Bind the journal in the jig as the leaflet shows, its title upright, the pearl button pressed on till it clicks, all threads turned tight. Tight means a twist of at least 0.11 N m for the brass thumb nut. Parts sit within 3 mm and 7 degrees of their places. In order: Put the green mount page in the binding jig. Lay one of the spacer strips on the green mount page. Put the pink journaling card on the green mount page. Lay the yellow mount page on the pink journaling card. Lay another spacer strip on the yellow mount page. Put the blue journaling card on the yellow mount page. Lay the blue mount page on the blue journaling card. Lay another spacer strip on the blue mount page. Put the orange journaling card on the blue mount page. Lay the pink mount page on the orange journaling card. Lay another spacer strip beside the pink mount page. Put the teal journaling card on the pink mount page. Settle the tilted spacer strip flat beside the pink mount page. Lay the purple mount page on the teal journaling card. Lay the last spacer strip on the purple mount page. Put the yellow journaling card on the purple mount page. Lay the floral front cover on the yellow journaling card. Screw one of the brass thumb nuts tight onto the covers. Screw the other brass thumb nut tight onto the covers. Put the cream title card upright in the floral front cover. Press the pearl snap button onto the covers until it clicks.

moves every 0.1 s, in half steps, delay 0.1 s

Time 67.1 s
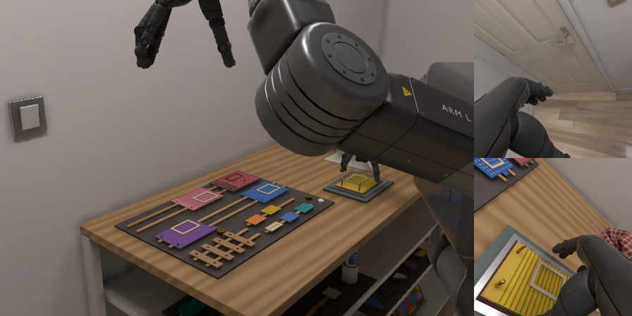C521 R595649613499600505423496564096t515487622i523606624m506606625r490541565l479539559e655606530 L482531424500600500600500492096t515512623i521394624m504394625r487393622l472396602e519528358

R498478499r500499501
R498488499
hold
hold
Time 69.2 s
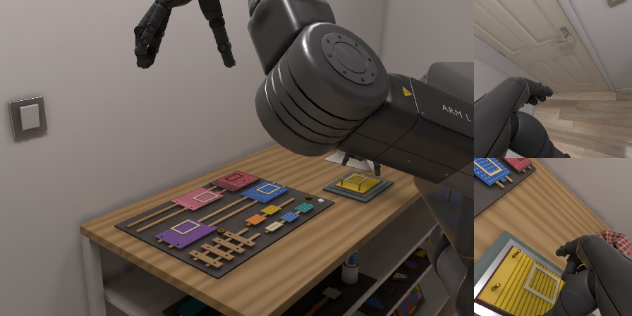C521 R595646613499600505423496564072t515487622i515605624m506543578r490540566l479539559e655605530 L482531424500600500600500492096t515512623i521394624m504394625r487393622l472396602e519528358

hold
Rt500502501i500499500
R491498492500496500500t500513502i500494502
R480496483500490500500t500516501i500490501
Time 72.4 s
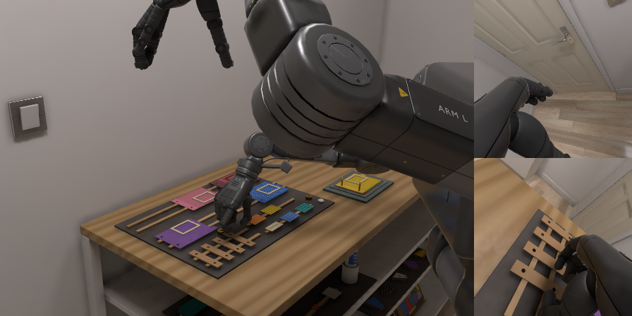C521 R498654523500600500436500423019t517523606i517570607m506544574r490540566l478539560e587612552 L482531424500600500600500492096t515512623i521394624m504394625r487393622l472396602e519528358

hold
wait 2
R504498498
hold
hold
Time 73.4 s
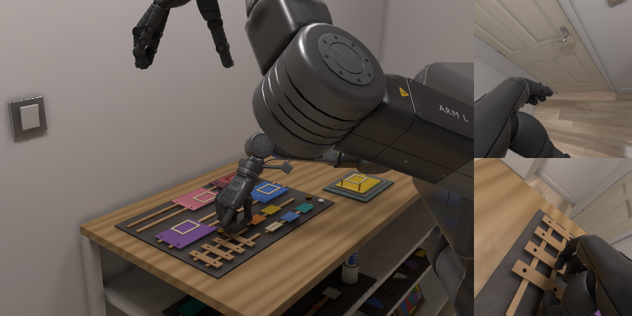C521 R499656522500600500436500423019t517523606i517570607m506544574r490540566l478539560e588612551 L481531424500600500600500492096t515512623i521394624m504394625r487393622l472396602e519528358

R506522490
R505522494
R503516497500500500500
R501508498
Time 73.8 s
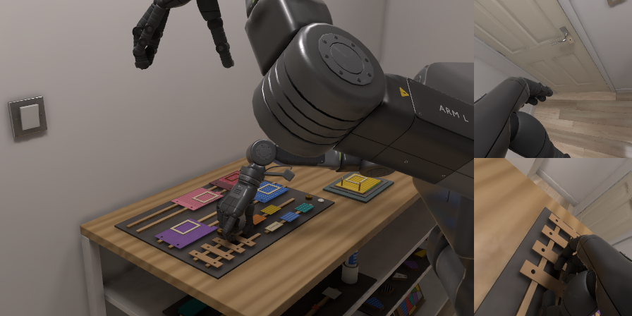C521 R500660521500600500436500423019t517523606i517570607m506544574r490540566l478539560e589614550 L482531424500600500600500492096t515512623i521394624m504394625r487393622l472396602e519528358

hold
hold
Rt501503500i500498500
Rt501508500i501492500
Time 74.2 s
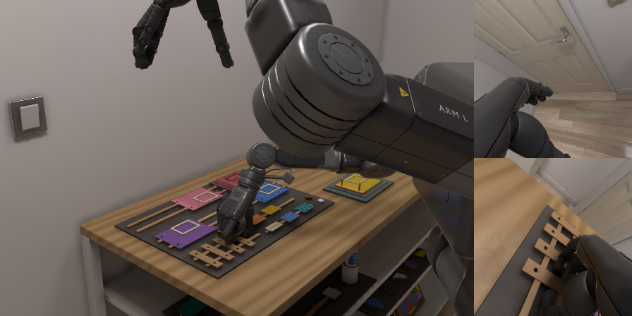C521 R500661521500600500436500423017t517525606i517569607m506544574r490540566l478539560e589614550 L481531424500600500600500492096t515512623i521394624m504394625r487393622l472396602e519528358

Rt501511500i501489501
Rt500509500i501490500
Rt500506500i500495500
Rt499495499i500498498m500500499l501500499
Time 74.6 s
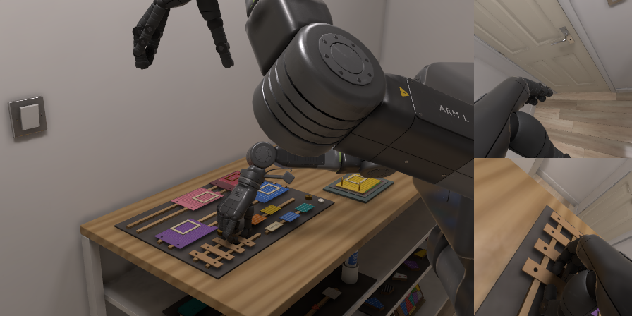C521 R500660521500600500436500423006t517532608i518562609m506544574r490540566l478539560e589614550 L482531424500600500600500492096t515512623i521394624m504394625r487393622l472396602e519528358

Rt500497497i501495496m500500497r500500497l501500497
Ri501496497
Rt501503499i501496499m500500497r500500497l500500497
R501494498m500500497r500500497l500500498
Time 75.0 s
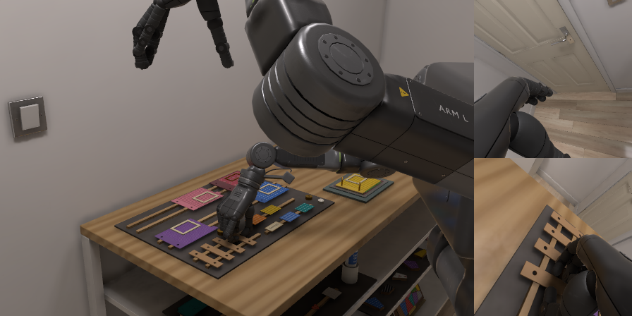C521 R500661521500600500436500423008t517528606i518560607m506544571r490540563l479539557e589614550 L481531424500600500600500492096t515512623i521394624m504394625r487393622l472396602e519528358

R501490498t500503499m500500497r500500497l500500498
R501482498i500495498m500500497r500500497l500501498
R501476498m500500497r500500497l500501498
R501466498m500500497r500501498l500501498
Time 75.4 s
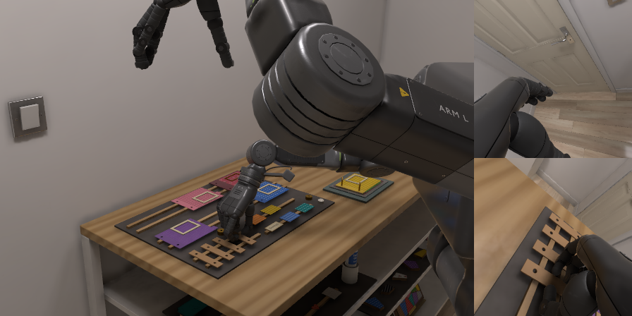C521 R500657521500600500436500423008t518530606i518561608m506544567r490540559l478540554e589613551 L481531424500600500600500492096t515512623i521394624m504394625r487393622l472396602e519528358

R501464498
R501472496
Rm500501499r499501499l500501499
hold
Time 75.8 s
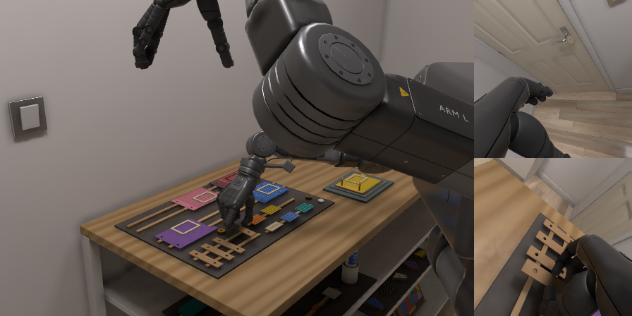C521 R500653521500600500436500423008t518530606i518561608m506544565r490541558l478541553e589612552 L482531424500600500600500492096t515512623i521394624m504394625r487393622l472396602e519528358

R501498498
R503496500
R513490509
R527482521
R547472541
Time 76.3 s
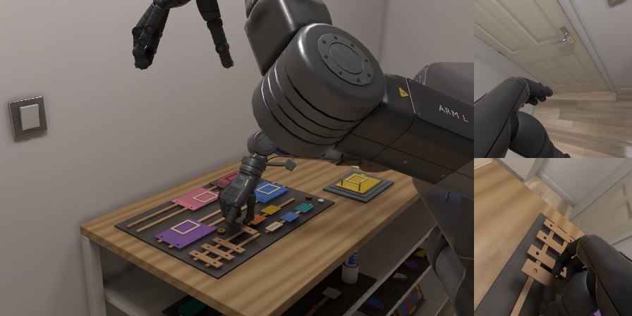C521 R502651523500600500436500423008t518530606i518561608m506545564r490542558l478542552e591610554 L481531424500600500600500492096t515512623i521394624m504394625r487393622l472396602e519528358

R565464557
R577466567
R584476571e581456526
R587488574
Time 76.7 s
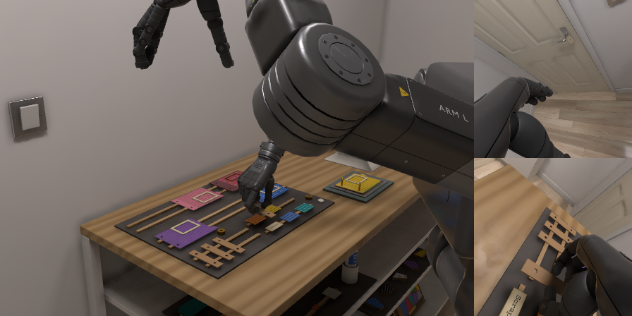C521 R517645537499600500436499423008t518530606i518561608m506545564r490542558l478542552e607601561 L482531424500600500600500492096t515512623i521394624m504394625r487393622l472396602e519528358

R586496575
R586500575
R586500575500500497500t498501499r500501500
R586500575
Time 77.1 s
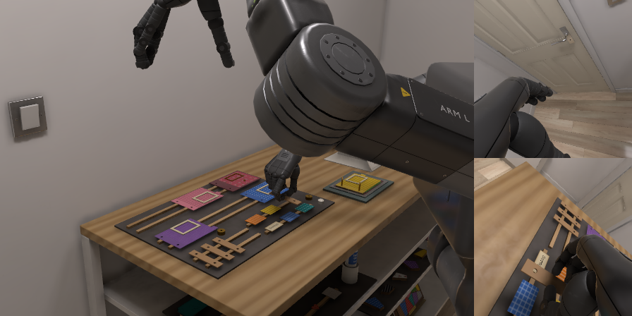C521 R535645553499600500436499423008t518530607i518560608m506545564r490542557l478542552e623597560 L482531424500600500600500492096t515512623i521394624m504394625r487393622l472396602e519528358

R584500577
R586500578
R587500576
R587502576
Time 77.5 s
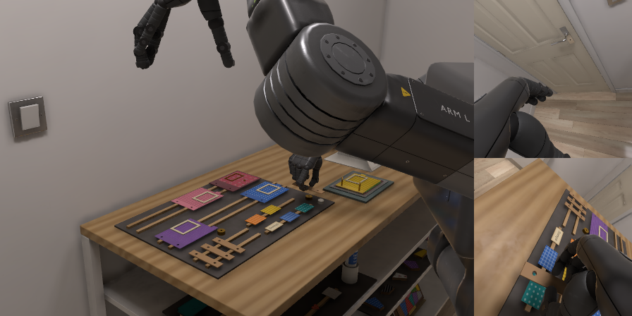C521 R552645570499600500436499423008t516529607i518560608m506545564r490543558l478542552e633597556 L482531424500600500600500492096t515512623i521394624m504394625r487393622l472396602e519528358

R586502575
R586506575
R586510575
R581518571500500497500
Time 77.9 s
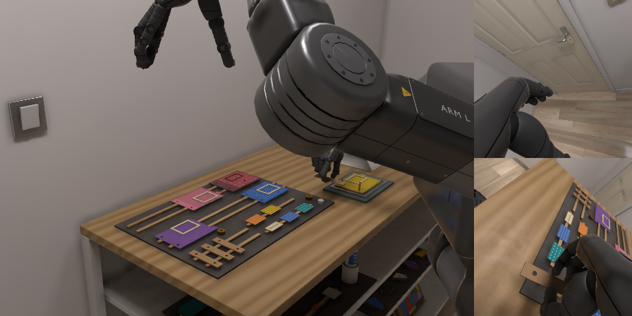C521 R570646586499600500436499423008t516529607i518560608m506545564r490543558l478542552e637596554 L482531424500600500600500492096t515512623i521394624m504394625r487393622l472396602e519528358

R577524567
R560520550
R540514533
R519506514
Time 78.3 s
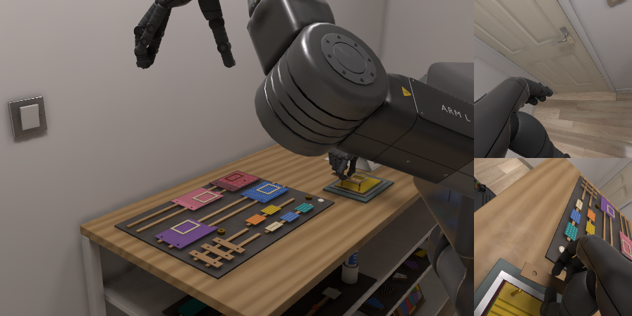C521 R583650597500600499436499423008t516529607i518560608m506545564r490543558l478542552e636594556 L482531424500600500600500492096t515512623i521394624m504394625r487393622l472396602e519528358

R506502502
hold
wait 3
R498498499
hold
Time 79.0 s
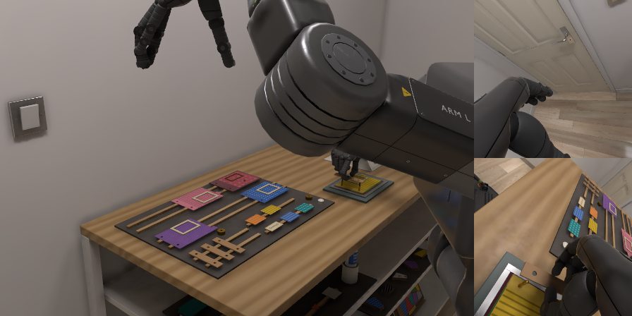C521 R583650598500600500436500423008t516529607i518560608m506545564r490543558l478542552e636594556 L482531424500600500600500492096t515512623i521394624m504394625r487393622l472396602e519528358

R497498497
hold
R498498499
hold
R505500504500504500500
R514504512500514497500
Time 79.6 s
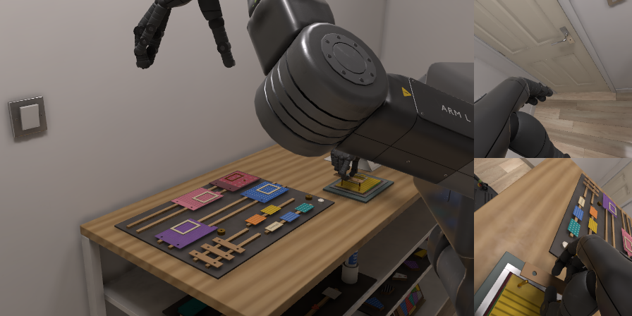C521 R583650598501600500436500423008t516529607i518560608m506545564r490543558l478542552e636594556 L482531424500600500600500492096t515512623i521394624m504394625r487393622l472396602e519528358

R517506514500516497500
R510504506
hold
hold
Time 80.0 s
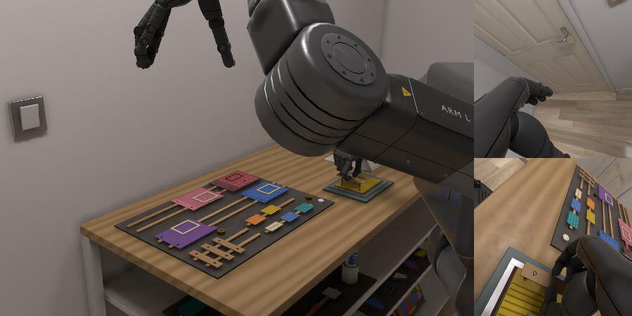C521 R586652601502600499430500428008t516529607i518560608m506545564r490543558l478542552e636594556 L482531424500600500600500492096t515512623i521394624m504394625r487393622l472396602e519528358

R498498499
R498498499500502500500
hold
hold
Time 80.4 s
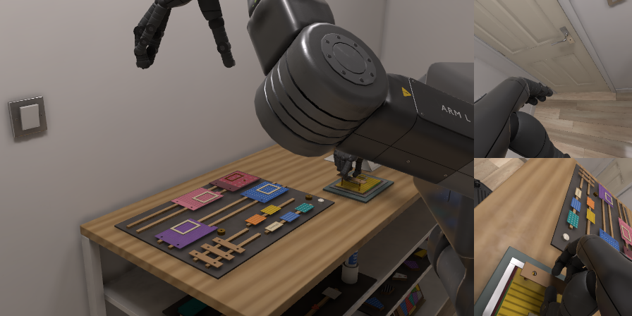C521 R586652601501600499430500429008t516529607i518560608m506545564r490543558l478542552e637594556 L482531424500600500600500492096t515512623i521394624m504394625r487393622l472396602e519528358

R500498497
R498500496
R498504496e499494504
R498508499e497496503
R498512499
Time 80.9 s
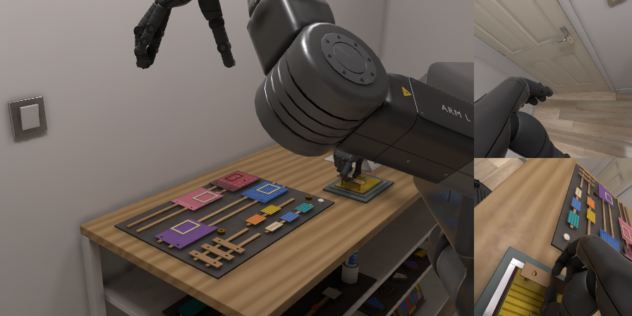C521 R586654601502600499430501429008t516529607i518560608m506545564r490543558l478542552e637594556 L482531424500600500600500492096t515512623i521394624m504394625r487393622l472396602e519528358

R498518499
R500520497
R500518497t501501499i501496498
R498510499t500500499i500499499
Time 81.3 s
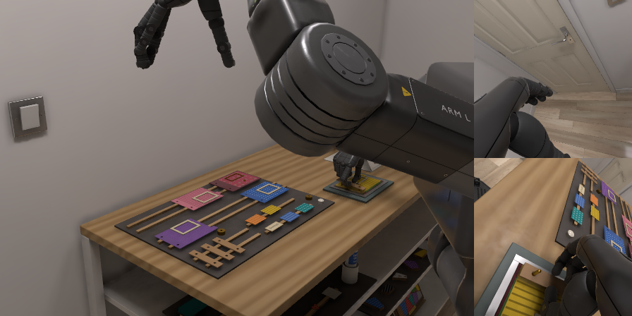C521 R586657600501600499430500429008t517529607i518560608m506545564r490543558l478542552e635595556 L482531424500600500600500492096t515512623i521394624m504394625r487393622l472396602e519528358

Rt500499500i500501500
Rt500498500i500502500
Rt500498500i500503500
Rt500495500i499507500m500499504r500500502l501498502
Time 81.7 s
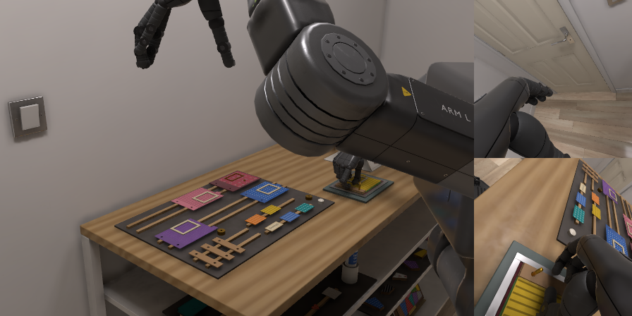C521 R586658601501600499430500429012t517527607i518563608m506545565r490543558l478542552e635596556 L482531424500600500600500492096t515512623i521394624m504394625r487393622l472396602e519528358

Rt500498500m500500506l500499503
Rm500500506r500497504l500500504
R500494497m500500505r500499503l500500503
R500482497m500499504l500500503
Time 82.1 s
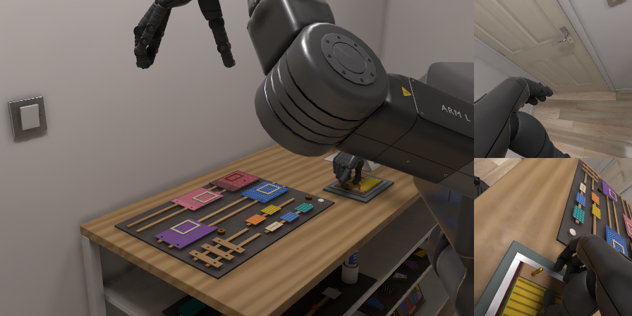C521 R586658601501600499430500429016t517525607i517568608m506544571r490541562l478541556e635595556 L482531424500600500600500492096t515512623i521394624m504394625r487393622l472396602e519528358

R500466497r500500502
R498458499r500500502
R498460499r500500502
R498474499r500500502l501499501
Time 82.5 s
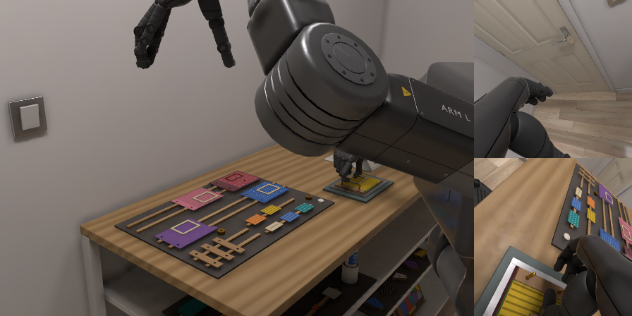C521 R586651601501600499430501429015t517525607i517568608m506543574r490541564l478541558e637593556 L482531424500600500600500492096t515512623i521394624m504394625r487393622l472396602e519528358

hold
hold
Rr500500501l500499501
R498496496t500498500i500503500
R492494491500506500500t500494501i499507500
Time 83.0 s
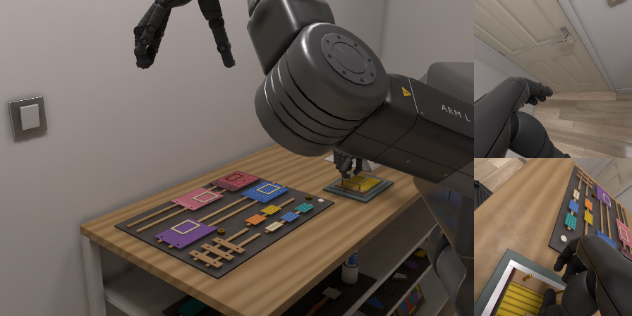C521 R586649600501600499429500429018t517524607i517570608m506543574r490541566l478539560e637593556 L482531424500600500600500492096t515512623i521394624m504394625r487393622l472396602e519528358

R485492484500512500500t500494500l501500500
R474490475500522500500
R462486467500530500500
R458484460500536500500e528516471
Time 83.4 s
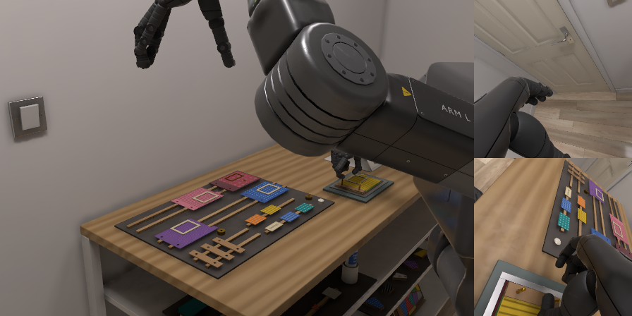C521 R581648596502600499420501440025t517519607i516575608m506543574r490541566l479539560e641596552 L482531424500600500600500492096t515512623i521394624m504394625r487393622l472396602e519528358

R455484458502538501500
R453486456502540501500
R455490458502540501500
R455494458499538502500
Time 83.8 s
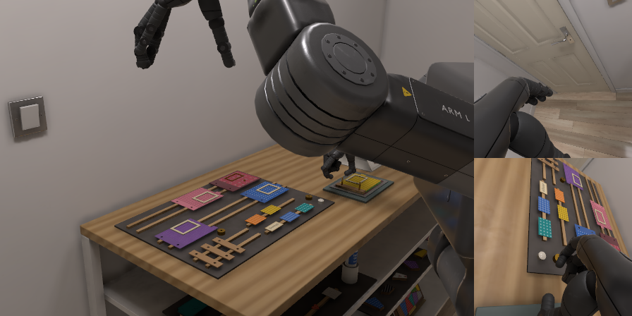C521 R571646587501600499406501465025t517519607i516575608m506543574r490541566l479539560e646600545 L482531424500600500600500492096t515512623i521394624m504394625r487393622l472396602e519528358

R453496459499538502500
R453498459502538501500
R455498458502538501500
R455496458500538500500
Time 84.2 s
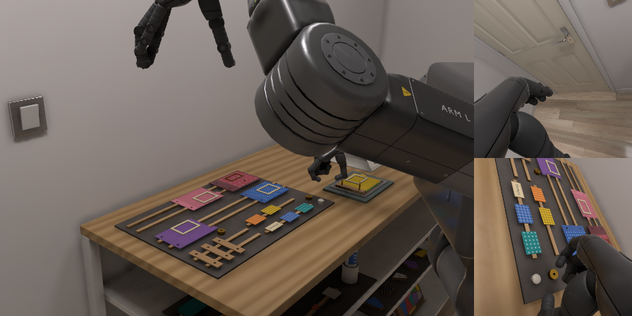C521 R562645579501600499400501492025t517519607i516575608m506543574r490541566l479539560e648603540 L482531424500600500600500492096t515512623i521394624m504394625r487393622l472396602e519528358

R455498458500538500500
R453500456500540500500
R453502456500538500500
R455506458502538501500
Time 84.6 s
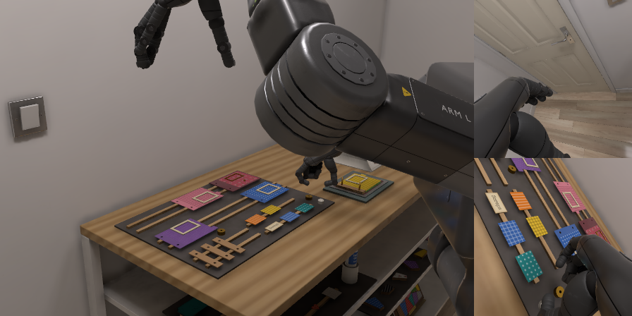C521 R553646570501600499402501519025t517519607i516575608m506543574r490541566l479539560e646608538 L482531424500600500600500492096t515512623i521394624m504394625r487393622l472396602e519528358

R456514459502538501500
R456520459500540500500
R456522459500538500500
R456524459500538500500
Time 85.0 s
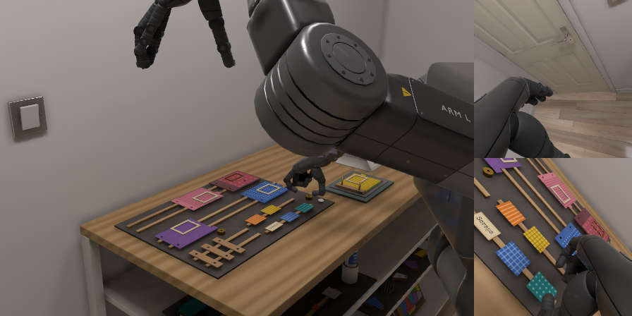C521 R543650562500600499411501546025t517519607i516575608m506543574r490541566l479539560e639618532 L482531424500600500600500492096t515512623i521394624m504394625r487393622l472396602e519528358

R459522462502534501500
R467514471503526500500
R477508480501518498500
R491504489500510500500
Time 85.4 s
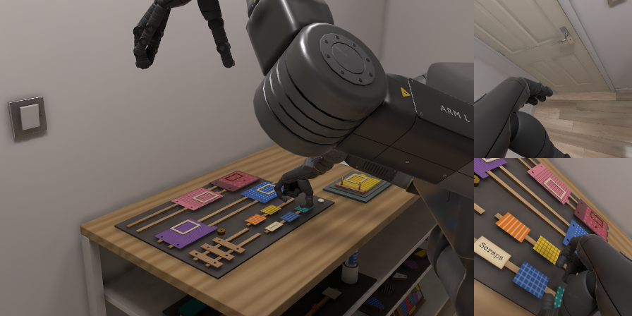C521 R536653556500600500422500562025t517519607i516575608m506543574r490541566l479539560e630626526 L482531424500600500600500492096t515512623i521394624m504394625r487393622l472396602e519528358

hold
R501498498
hold
hold
hold
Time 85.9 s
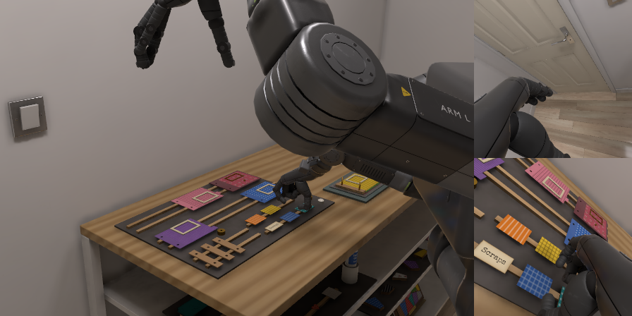C521 R536654555500600500423500564025t517519607i516575608m506543574r490541566l479539560e630627526 L482531424500600500600500492096t515512623i521394624m504394625r487393622l472396602e519528358

R495506493
R495514488
R495522488
R496526489
R497526492
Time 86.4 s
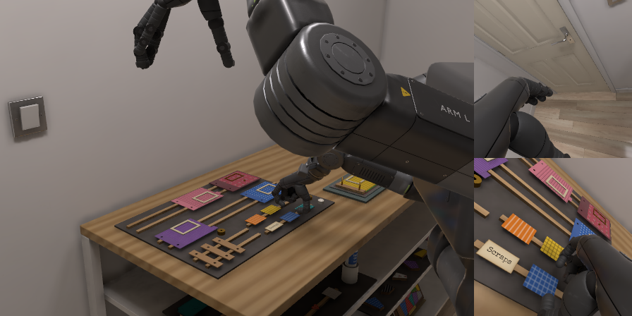C521 R535657554500600500423500564025t517519607i516575608m506543574r490541566l479539560e629628523 L482531424500600500600500492096t515512623i521394624m504394625r487393622l472396602e519528358

R498520496
R500510500501498498500
hold
hold
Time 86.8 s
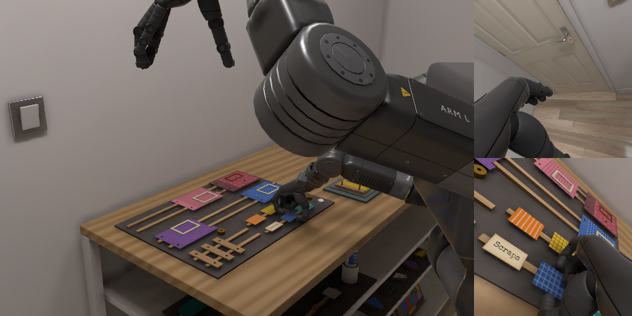C521 R535661553500600500422500563025t517519607i516575608m506543574r490541566l479539560e630628523 L482531424500600500600500492096t515512623i521394624m504394625r487393622l472396602e519528358

R500498497t500503500i500497500
Rt501508500i501491500
Rt501511500i502488500
Ri501495500
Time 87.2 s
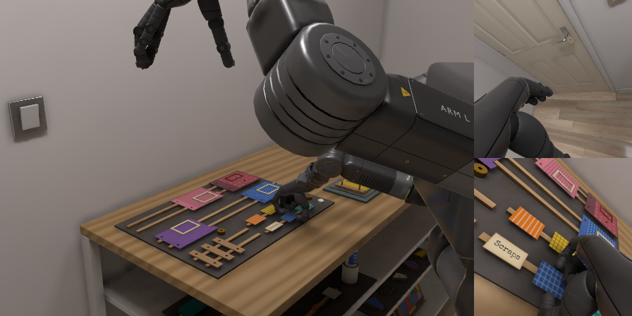C521 R535661553500600500422500563018t517523607i517570608m506543574r490541566l479539560e630628522 L482531424500600500600500492096t515512623i521394624m504394625r487393622l472396602e519528358

Rt499498499i500499498
Rt499500498i500496497m500500497r500500497l500500498
hold
R500496500t501503498i501496499m500500497r500500497l501500497
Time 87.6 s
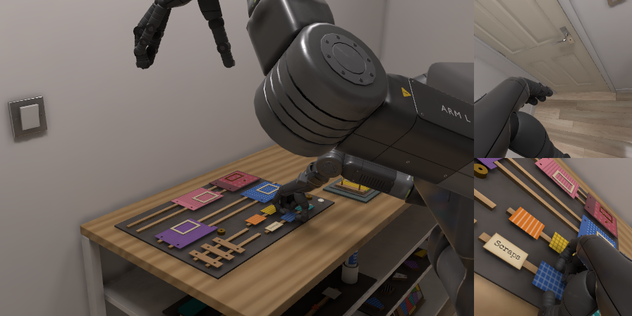C521 R535661553500600500422500563019t516522607i517568607m506543572r490541564l479539558e630628522 L482531424500600500600500492096t515512623i521394624m504394625r487393622l472396602e519528358

R500492500t501504499m500500497r500500497
R500484500i501496499m500500497l501501497
R500476497i500495499m500500497r500500497
R500468497m500500497l500500498
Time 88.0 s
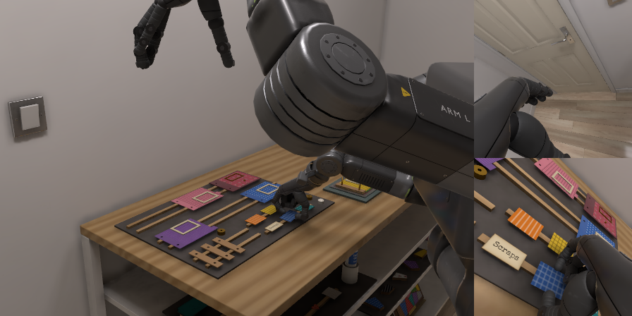C521 R535659553500600500422500563018t517523607i518568608m506543568r490541561l479540555e629628523 L482531424500600500600500492096t515512623i521394624m504394625r487393622l472396602e519528358

R498464499t500503498m500500497r500501497l500500498
R498474499
Rm500501498l500501499
hold
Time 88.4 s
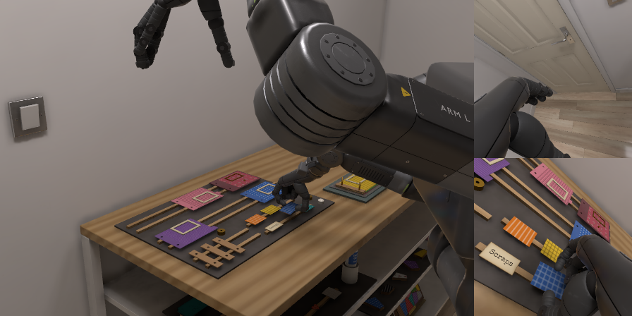C521 R535654553500600500422500563018t517523607i517569608m506543565r490541558l479540553e628627525 L482531424500600500600500492096t515512623i521394624m504394625r487393622l472396602e519528358

hold
R511490509
R523480523499500502500
R543468543497500503500
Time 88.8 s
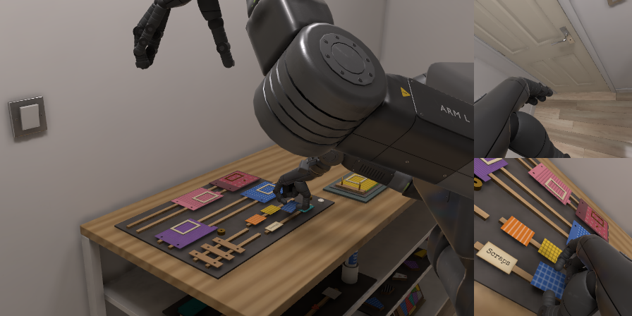C521 R537652555500600500422500563018t517523607i517569608m506544564r490541558l479541553e630626526 L482531424500600500600500492096t515512623i521394624m504394625r487393622l472396602e519528358

R556462560497500503500
R567466572496502502500
R573476577496502502500
R575486579495500503500
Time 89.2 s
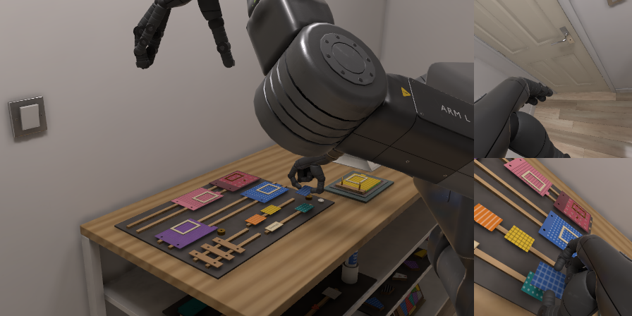C521 R550646570498600497423501564018t517523607i517569608m506544564r490541558l479541553e640619529 L482531424500600500600500492096t515512623i521394624m504394625r487393622l472396602e519528358

R578494581496500505500
R576498580497500503500
R575498579497502503500
R575498581496502502500
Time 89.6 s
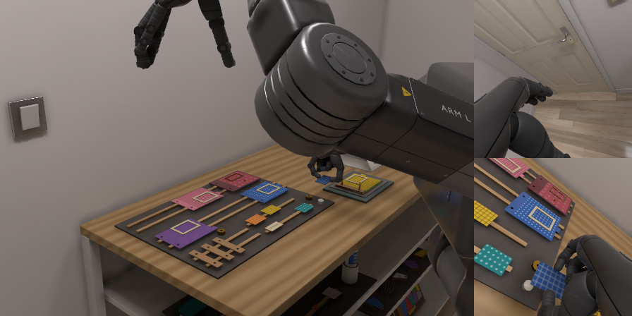C521 R566645587495600494423500564018t517523607i517569608m506544564r490541558l479541553e649613529 L482531424500600500600500492096t515512623i521394624m504394625r487393622l472396602e519528358

R575500581496500502500
R575504581497500503500
R575510579497500503500
R572520576497500503500
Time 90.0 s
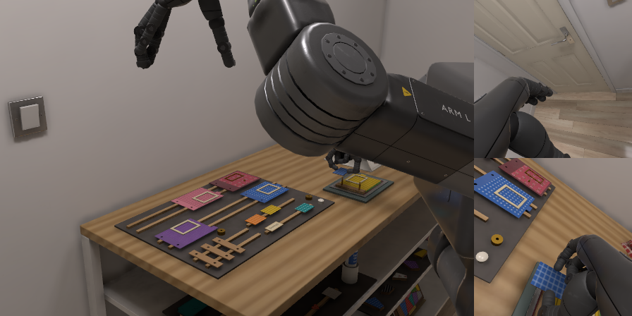C521 R582647604493599490423501564018t517523607i517569608m506544564r490541558l479541553e651608533 L482531424500600500600500492096t515512623i521394624m504394625r487393622l472396602e519528358

R567528572497502503500
R553534557
R536534537500500500500
R518532519
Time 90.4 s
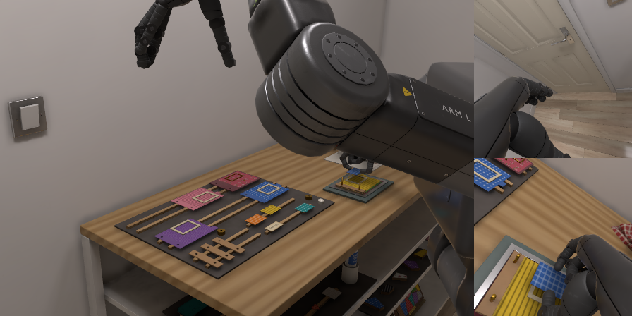C521 R595654618491599489423500564018t517523607i517569608m506544564r490541558l479541553e648607538 L482531424500600500600500492096t515512623i521394624m504394625r487393622l472396602e519528358

R506528505
R498518499
hold
hold
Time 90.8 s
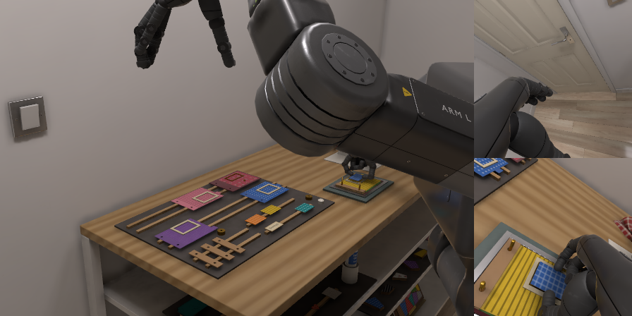C521 R595658618491599489423500564018t517523607i517569608m506544564r490541558l479541553e647608538 L482531424500600500600500492096t515512623i521394624m504394625r487393622l472396602e519528358

hold
R498498499498500499500
hold
R497500500499500502500
R497504500
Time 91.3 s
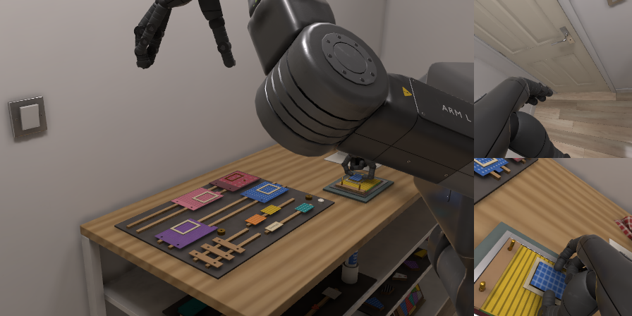C521 R595658618491599488423501564018t517523607i517569608m506544564r490541558l479541553e646608538 L482531424500600500600500492096t515512623i521394624m504394625r487393622l472396602e519528358

hold
R498500499500498500500
hold
hold
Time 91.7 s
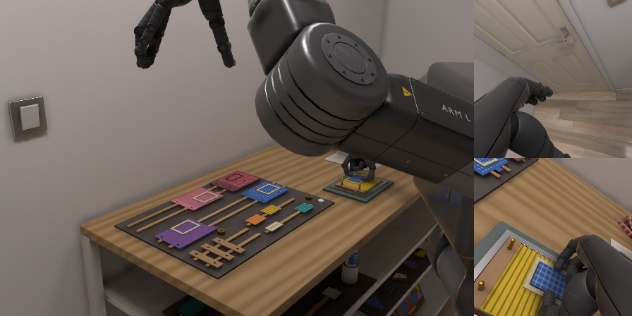C521 R595659618491599488423501563018t517523607i517569608m506544564r490541558l479541553e646608538 L482531424500600500600500492096t515512623i521394624m504394625r487393622l472396602e519528358

hold
hold
R497496497
hold
hold
